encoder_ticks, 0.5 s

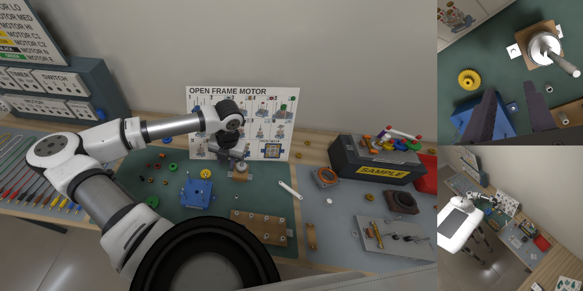R joints -52 90 93 132 92 87 -53, 584 -89 117, 0 -1 -100, -47 -88 1, 32. Torso joints 678. Base. Head -9 52. Camera 244 -11 662, 61 -9 -79, -15 -99 0
1458,3071,3108,3552,3093,3041,1450,32,678,0,0,2048,1951,2641

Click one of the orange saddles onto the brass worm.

1311,3069,3145,3402,3107,3009,1746,35,679,0,0,2048,1950,2641
